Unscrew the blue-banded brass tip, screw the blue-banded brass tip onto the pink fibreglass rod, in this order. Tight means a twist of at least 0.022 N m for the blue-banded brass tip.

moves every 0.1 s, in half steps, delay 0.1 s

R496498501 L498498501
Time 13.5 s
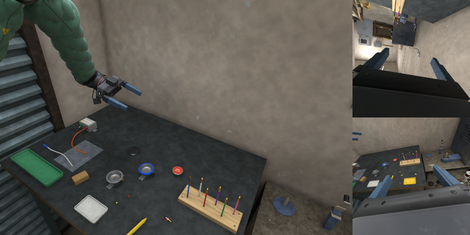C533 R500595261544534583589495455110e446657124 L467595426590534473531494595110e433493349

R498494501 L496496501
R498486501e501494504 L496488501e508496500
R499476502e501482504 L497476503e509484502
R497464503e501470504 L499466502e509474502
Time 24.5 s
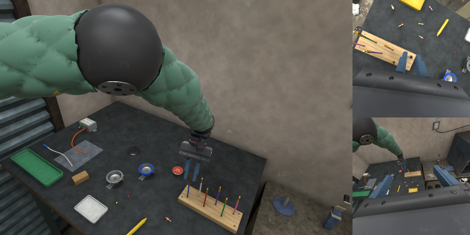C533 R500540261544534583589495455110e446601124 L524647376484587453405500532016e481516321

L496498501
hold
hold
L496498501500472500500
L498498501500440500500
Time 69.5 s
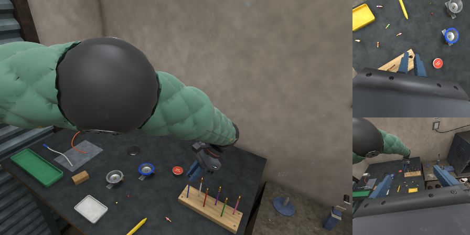C533 R501540261544534583589495455110e446601124 L524646377450587496492500600015e480523304

L497496505500580500485e493472490
L499498504500552500500
hold
hold
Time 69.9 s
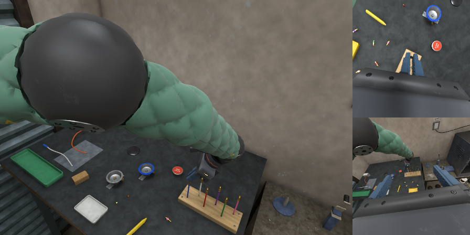C533 R500540261544534583589495454110e446601125 L524646377452586516532500595007e478517301

hold
L498500501499478498500
L498500501499446498500e514522548
L498500501499414498500e517518574
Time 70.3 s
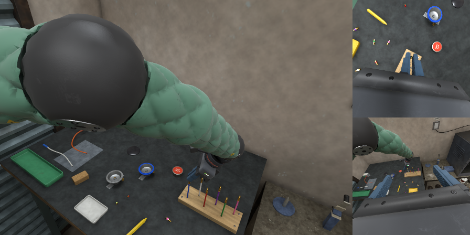C533 R501540261544534583589495455110e446601125 L524646377450587507516501599007e479518305

L498500501502394499500
L498500499502380499500
L499500498502374499500e509500576
L500500500502378501500
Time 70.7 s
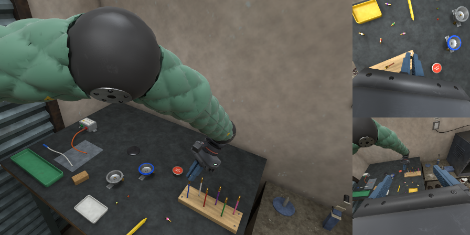C533 R500540261544534583589495454110e446601124 L524646376461587469440501580007e481515320

L500500500502376501500e500482552
L502500499501374502500
L502500499499376502500
L502500499499376502500e491468507
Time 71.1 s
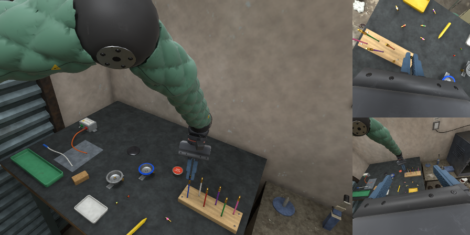C533 R500540261544534583589495455110e445601124 L524646376500587450400502503007e479507328

L502500501499376504500
L501500502499378502500e492478463
L501498502497384503500e494496433
L501498502497400503500e495508423
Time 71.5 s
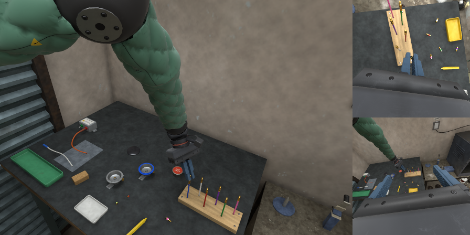C533 R500540261544534583589495454110e445602124 L525646376538587467432502426007e477499321

L499498502496418501500e495512431
L499498502498448501500
Le501512481
L497498503496494501500
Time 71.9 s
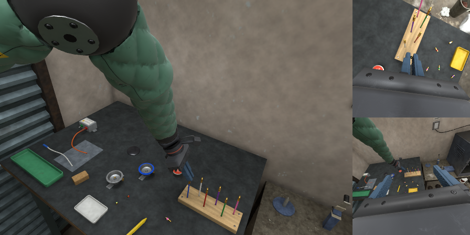C533 R501540261544534583589495455110e446601125 L525646377547587485467501406007e475499310

hold
L496498501500500500500
hold
hold
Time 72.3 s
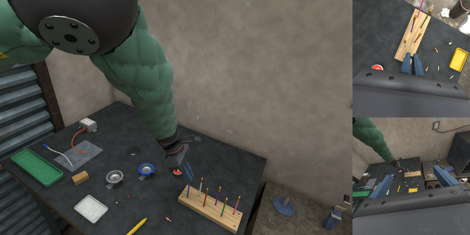C533 R501540261544534583589495454110e446601124 L525646377547587484467501406007e475499310

hold
hold
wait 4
L496498501500500500510
L496498501500500500508
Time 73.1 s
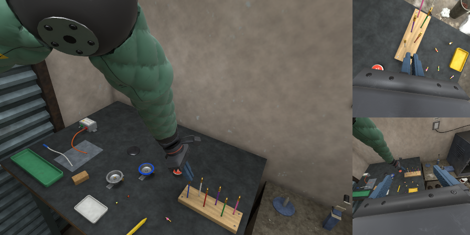C533 R501540261544534583589495454110e446601124 L525646377547587484467501406007e475499310

hold
hold
L499498502498508501500
L501498502498538499500
